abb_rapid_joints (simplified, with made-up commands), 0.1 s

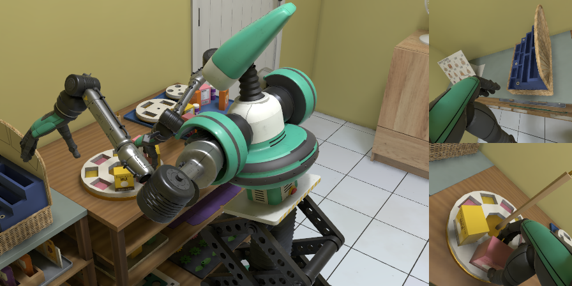R joints 111 3 -100 112 58 -89 108, 402 130 848, 0 0 -100, 100 7 0, 50, tips 14 14 124, 24 79 125, 6 79 125, -10 42 60, -22 40 54. L joints 81 117 -35 121 91 -89 45, 359 490 1087, -1 0 -100, -81 -59 1, 96, tips 15 12 123, 21 -106 124, 4 -106 125, -13 -107 122, -28 -104 102. Torso joints 164. Base. Camera -585 1079 1753, 51 -69 -52, -80 -60 2
T_ROB_R: MoveAbsJ [111.3,3.0,-100.0,111.5,58.2,-88.6,107.7], v10, fine, tool0;
T_ROB_R: g_MoveTo 49.8;
T_ROB_R: Set_thumb [14.3,14.3,124.2];
T_ROB_R: Set_index [23.6,79.0,125.3];
T_ROB_R: Set_middle [6.2,79.2,125.3];
T_ROB_R: Set_ring [-10.4,41.7,59.6];
T_ROB_R: Set_little [-22.0,40.4,54.2];
T_ROB_L: MoveAbsJ [80.9,117.2,-34.9,120.5,91.0,-88.5,44.6], v10, fine, tool0;
T_ROB_L: g_MoveTo 96.0;
T_ROB_L: Set_thumb [15.1,12.0,123.1];
T_ROB_L: Set_index [21.1,-105.7,124.2];
T_ROB_L: Set_middle [4.0,-106.2,125.3];
T_ROB_L: Set_ring [-12.5,-106.9,121.5];
T_ROB_L: Set_little [-28.1,-104.4,102.2];
Set_torso [163.7];
Set_base [0.0,0.0,0.0];

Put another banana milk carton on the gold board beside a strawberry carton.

T_ROB_R: MoveAbsJ [111.8,3.4,-99.1,111.8,58.9,-89.1,107.2], v40, fine, tool0;
T_ROB_R: g_MoveTo 54.8;
T_ROB_R: Set_thumb [15.3,10.3,124.2];
T_ROB_R: Set_index [23.6,83.0,125.2];
T_ROB_R: Set_middle [6.2,83.1,125.3];
T_ROB_R: Set_ring [-10.4,41.7,63.6];
T_ROB_R: Set_little [-21.8,39.6,55.8];
Set_base [0.2,-0.1,0.0];
